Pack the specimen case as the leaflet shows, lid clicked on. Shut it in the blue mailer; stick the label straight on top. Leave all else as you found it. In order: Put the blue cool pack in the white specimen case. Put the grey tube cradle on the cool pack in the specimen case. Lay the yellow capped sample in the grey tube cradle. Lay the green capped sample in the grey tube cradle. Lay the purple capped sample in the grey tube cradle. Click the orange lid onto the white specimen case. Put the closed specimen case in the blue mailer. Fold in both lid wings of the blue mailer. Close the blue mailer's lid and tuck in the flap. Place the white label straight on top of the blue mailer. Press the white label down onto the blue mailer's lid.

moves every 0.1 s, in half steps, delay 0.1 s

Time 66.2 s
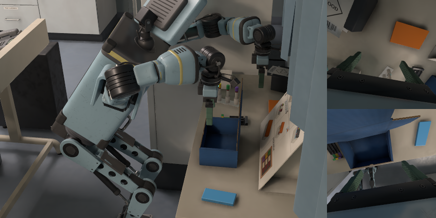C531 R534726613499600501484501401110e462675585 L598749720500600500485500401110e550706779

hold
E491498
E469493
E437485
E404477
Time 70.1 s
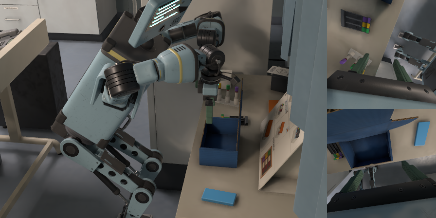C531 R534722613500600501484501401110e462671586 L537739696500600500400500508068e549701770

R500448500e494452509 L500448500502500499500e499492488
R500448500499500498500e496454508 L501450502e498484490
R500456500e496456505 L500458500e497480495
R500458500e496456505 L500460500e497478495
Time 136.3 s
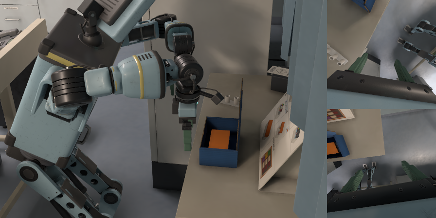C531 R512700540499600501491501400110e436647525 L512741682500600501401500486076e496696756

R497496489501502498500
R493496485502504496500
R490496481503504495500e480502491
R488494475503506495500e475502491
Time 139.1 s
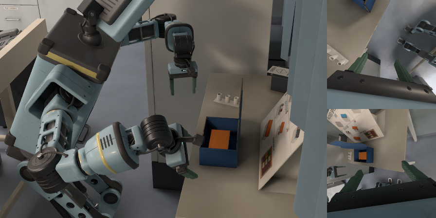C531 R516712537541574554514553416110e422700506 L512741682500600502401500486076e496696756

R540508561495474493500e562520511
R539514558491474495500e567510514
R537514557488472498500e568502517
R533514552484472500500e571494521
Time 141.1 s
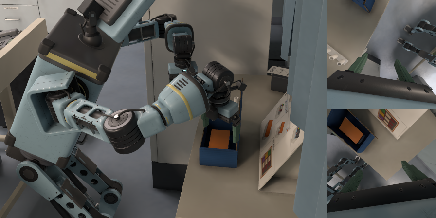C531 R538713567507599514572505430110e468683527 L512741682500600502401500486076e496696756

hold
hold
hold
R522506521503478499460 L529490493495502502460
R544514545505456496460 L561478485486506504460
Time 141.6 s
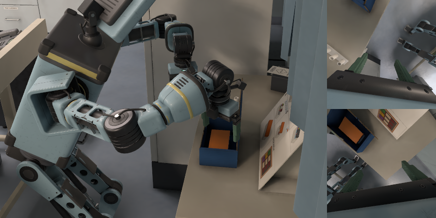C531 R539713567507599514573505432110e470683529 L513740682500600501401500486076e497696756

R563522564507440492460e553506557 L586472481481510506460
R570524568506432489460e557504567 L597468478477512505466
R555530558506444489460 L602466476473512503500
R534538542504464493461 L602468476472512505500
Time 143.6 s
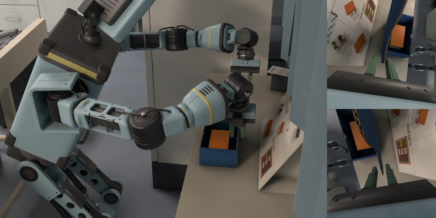C531 R554733588505597523598499483024e483693543 L570733659491585448402501519024e507700722

L498508495
R500502500
hold
R500500500500500500496 L500500500500500500496
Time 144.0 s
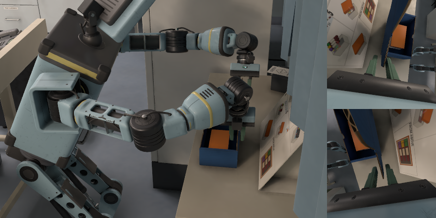C531 R554735589505597524598499483024e482693543 L570735658491585448402501519024e507700722

hold
R500500500500500500496 L500500500500500500496
R500500500500500500496 L500500500500500500496
hold
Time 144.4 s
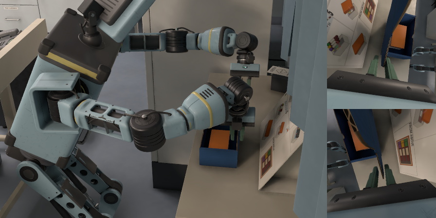C531 R554735589505597524598499483016e482693543 L570735658491585448402501519016e507700722

R500500500500500500496 L500500500500500500496
hold
R500500500500500500497 L500500500500500500497
hold
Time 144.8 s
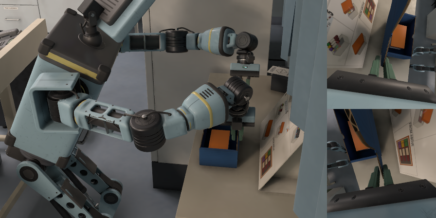C531 R554735589505597524598499483008e482693543 L570735658491585448402501519008e507700722

R500500500500500500497 L500500500500500500497
hold
L500500500500500500497
hold
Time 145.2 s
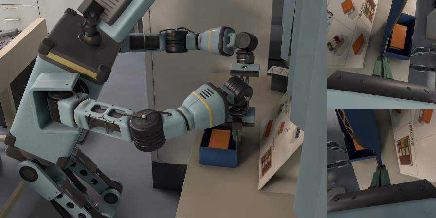C531 R554735589505597524598499483003e482693543 L570735658491585448402501519002e507700722

R500500500500500500497
L499500502500500500506
hold
R500500500500500500506
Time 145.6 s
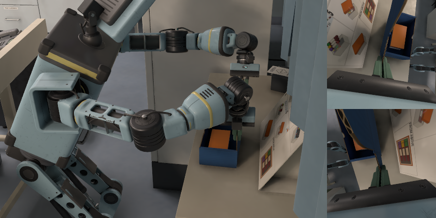C531 R554735589505597524598499483002e483693543 L570735658491585448402502519002e507700722

hold
hold
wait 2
R496500503500516500500e492492489 L495500502501486503500e495500527
R491500504501532498500 L487500502501470503500
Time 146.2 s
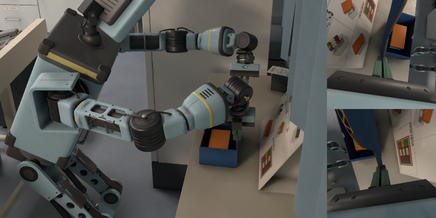C531 R554735589505597524598499481002e482693542 L570735658492585448402501517002e507700724

R485500507501544498500 L478500502501456503500
R481500510503554499500 L473502499501444503500
R480500512503564499500 L471502495499436502500
R480500516501568498500 L468502492499432502500
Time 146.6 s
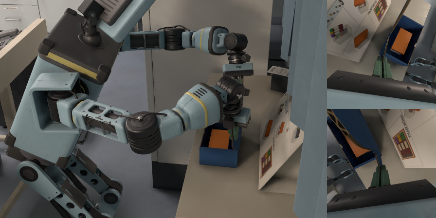C531 R551735590514597520585499447002e478693537 L565734658512585448402501481002e503703740

R480500519502568496500e489488487 L468504487500432500500
R482500520502568496500 L468506483500434500500e496514507
R485500524503570495500 L470506479498434499500e501534485
R487502527504572493500 L472508476496430495500e507530467
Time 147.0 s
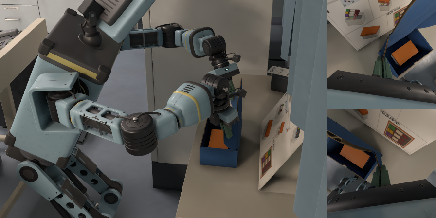C531 R546735594525596511547497412002e477690535 L559735656538583460425503434002e502706743

R489504528503570490500 L476510473494432494500
R489504528504566489500 L477512471493436492500
R490506526506558485500 L479512475492444489500
R492506523505550482500 L483514477491452488500
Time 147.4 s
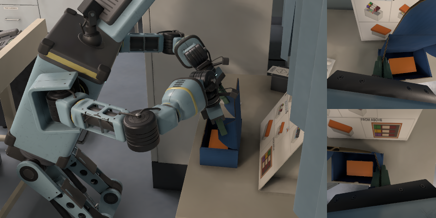C531 R544736600536593497497498400002e479690539 L554735651560578481467502406002e504710733

R490510518503534479500 L484518484489466483500
R488514514499518472500 L481522492493482476500
R484518509497506469500 L481526497493494471500
R483520507495500468500 L482530499494500469500e491528513
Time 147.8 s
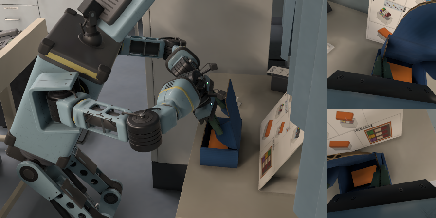C531 R541739603552585488474502403002e480693539 L550738649576564490489498401002e503716730

R485520506494498469500e495514493 L484530500496502470500
R490518506495498472500 L487528499497500473500
R493514505495498477500 L491524500498500478500
R493512505496498482500 L494522499498502483500
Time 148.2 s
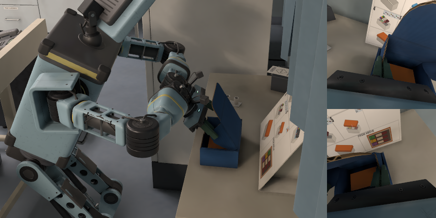C531 R538743603570570485475504403002e479697538 L547743649589544488489496401002e501722733

R495506504497498489500 L496516500499502490500
hold
R501498503500498500500 L499508497
R503498504
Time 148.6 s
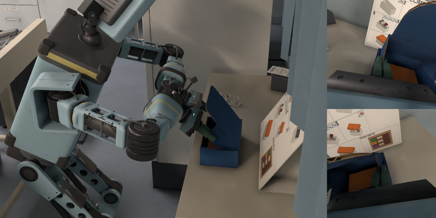C531 R537745604575564484475504403002e479699538 L547744649592537487488495401002e500724734

R503498504500498500510 L499508497504500502500
hold
hold
hold
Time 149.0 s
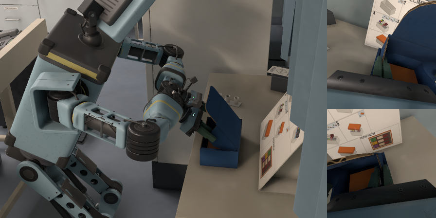C531 R537745604575564484476504403013e479699538 L546745649592537487488495401002e500724733

R500498500
R483484502499500502500
R458460506498498504540
R443436508490488518540e495448493
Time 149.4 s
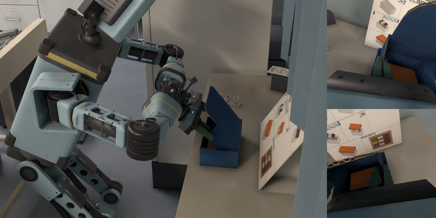C531 R533740605574565484476503403014e479697538 L546745649592537487487495401002e500724733

R444418506478472536540e490422492
R454408505471458545537e485414494
R469406503470450547500e484420500 Le499498497
R487408507470446547500
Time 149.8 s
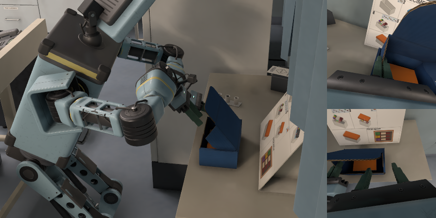C531 R523721606557582488507481402065e476679536 L546745649592537487487495401002e500724733

R505410512471444545500
R532420524475442541500
R554438539481440540500
R567466553487438536500
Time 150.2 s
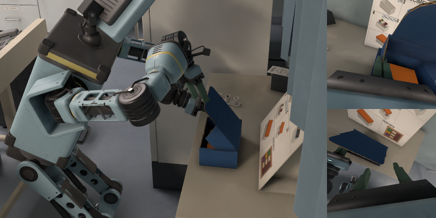C531 R529704611532594492554474420065e480670547 L546745649592537487487495401002e500724733

R571494562492436535500
R569520565496434532500
R562538566498432529500
R552550558498438524500
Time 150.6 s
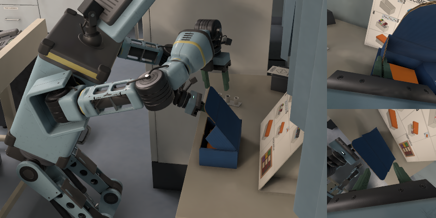C531 R543706625509600499590491458065e490673568 L546745649592537487487495401002e500724733

R540554544499452518500e521522578
R526546528500470509500
R513524509501486503500
hold
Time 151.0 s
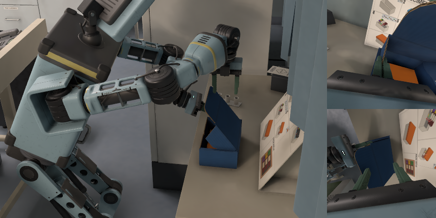C531 R549715632500600500598500482065e494676580 L546745649592537487487495401002e500724733

hold
R500502500
hold
hold
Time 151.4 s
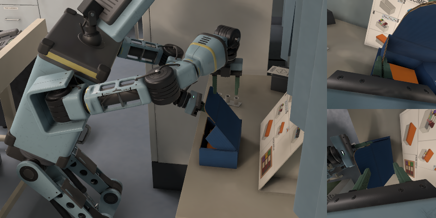C531 R549715632500600500598500482065e494676580 L546745649592537487487495401002e500724733

R501500498
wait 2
R495508497500502500500
R487516495499504502500
R480518498499504502500
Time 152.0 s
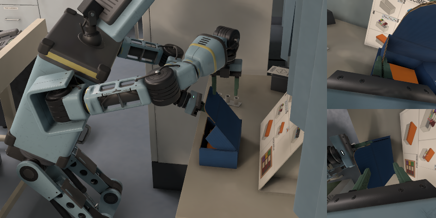C531 R547716632500600500598500480065e494677578 L546745649592537487487495401002e500724733

R477518504
R478522506
R479528505500500500500
R482536504
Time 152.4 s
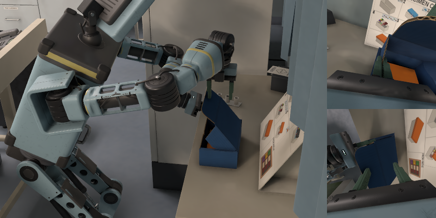C531 R542721632500600500598500479065e494680574 L546745649592537487487496401002e500724733

R487540502
R495542502
R502540501
R507534499
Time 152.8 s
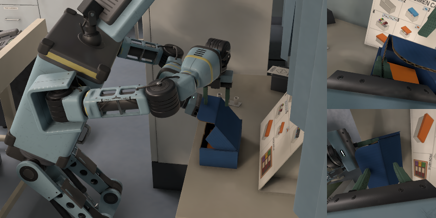C531 R540728633499600500598501479065e494684572 L546746649592538487487496401002e500724733

R508528498
R508522498
R508516498 L500498500500500500510
hold
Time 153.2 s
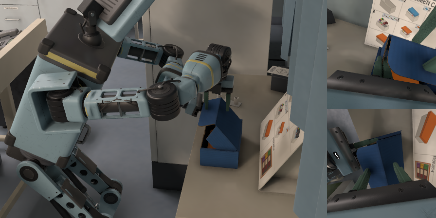C531 R541732633499600500598501480065e494686573 L547745649592538487487496401006e500724733

R505506498
hold
L496500500
L470488504502500501500
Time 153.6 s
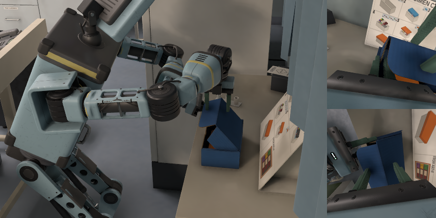C531 R542732633499600500598501479065e494687573 L546745649592538487487496401012e500724733

L444478510506504506538e503488506
L438482521523516517500e506468522
Re498492499 L447494530540528531500e506452535
L460504535546536537500e501446544
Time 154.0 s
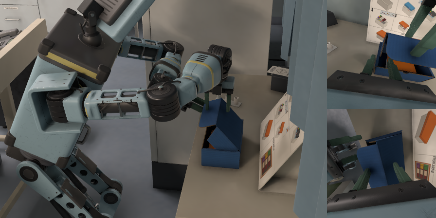C531 R542732633499600500598501479065e494686573 L534742653584551484476509403049e501718738

L470508534543542537500e496446548
L483508532537546536500e491448554
L496506532533550536500
L510506533529554534500
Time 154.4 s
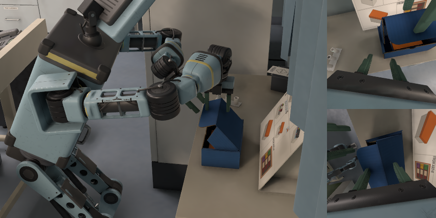C531 R542732633499600500598501479065e494686572 L530743660560577478441525423050e499707749

L519506528523558533500
L533504518515560531500
L548504508510562528500
L557504495504564523500
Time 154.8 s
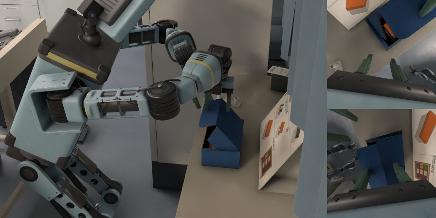C531 R542732633499600500598501479065e494686572 L537744665529591469409515460050e497702754

L561502481496564520500
L557504467490562518500
L553504458488556514500
L545512456488548509500
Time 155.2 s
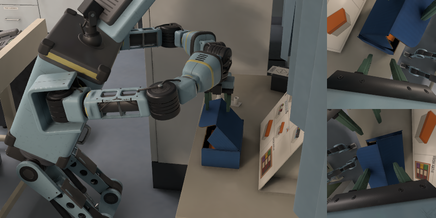C531 R542732633499600500598501479065e494686572 L549745658499591458400501505050e502704742

L527532463491530504500e518514439
L511544472495514502500
L504538484
L502526492
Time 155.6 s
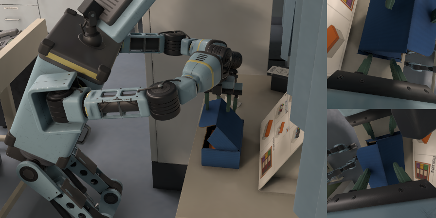C531 R542732633499600500598501479065e494686573 L553753652489588454402499520050e505708732

L501512498
hold
hold
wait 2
R511518497
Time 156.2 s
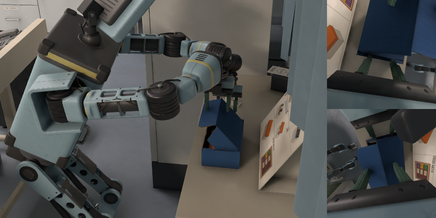C531 R542732633499600500598501479065e494686572 L553753652491588454402500519050e505708732

R516532495
R516536495
R516532495
R515528494
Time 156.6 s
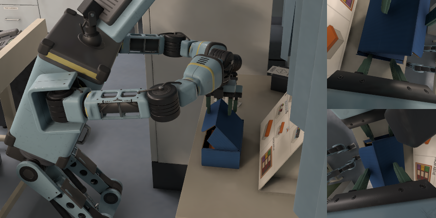C531 R544737632499600500598501479065e495689573 L553753652491588454402500519050e505708732

R514526496
R511522497
R506520497
R504520497
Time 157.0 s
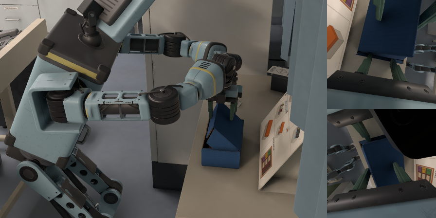C531 R545742632499600500598501480065e495691574 L553753652491588454402500519050e505708732

R501520498
R498520499
R497522501
R496522500
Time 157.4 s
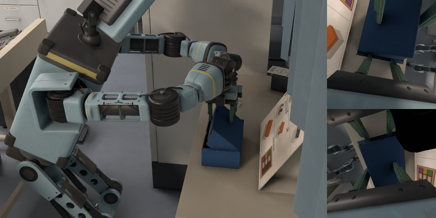C531 R544744632500600500598500479066e495692573 L553753652491588454402500519050e505708732

R496520500
R496518500
R496514500
R498512499
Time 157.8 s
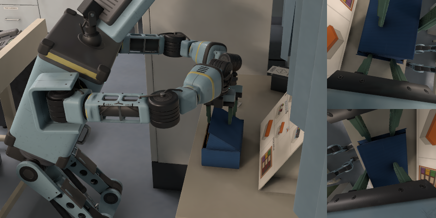C531 R543746632501600500598499479066e495693572 L553753652491588454402500519050e505708732

hold
L500508500502500501500
hold
hold
R494514499501500503506
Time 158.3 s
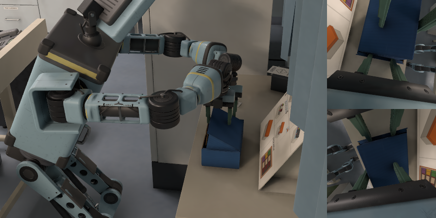C531 R543746632501600500598499479066e495693572 L553753652491588454402500520050e505708732

R488518500501500503513
R486520501
R485520503500500504520
R485522503
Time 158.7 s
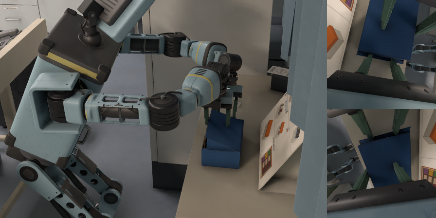C531 R541749633501600500598499480071e494695570 L553753652491588454402500520050e505708732

R490520501501500503521
R493518501e499502497
R493518501499500502504
R493516501
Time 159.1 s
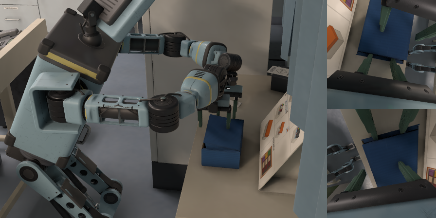C531 R538752633501600500598499480097e494695570 L553753652491588454402500520050e504708732

R496518500
R496514500
R498512499
R498510499
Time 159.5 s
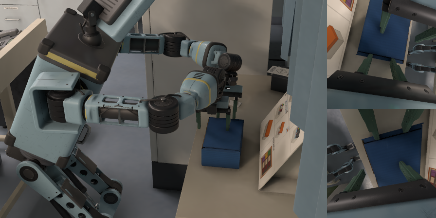C531 R538753633502600499598498480096e494696569 L553753652491588454402500520050e505708732

hold
hold
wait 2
R497474494 L506480519502496501500
R492446482500500500496 L513456539503486504496
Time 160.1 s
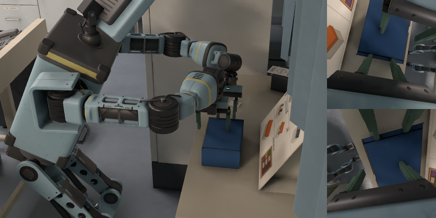C531 R538752633501600499598499480096e494696569 L553752653491588454402500519050e504708733

R477446451 L524456564506460506500
R456470419500500500496e470482413 L532480579510436508496
R450488400e459490400 L538496585510426508500
R449492397e451496402 L539502583505424507496
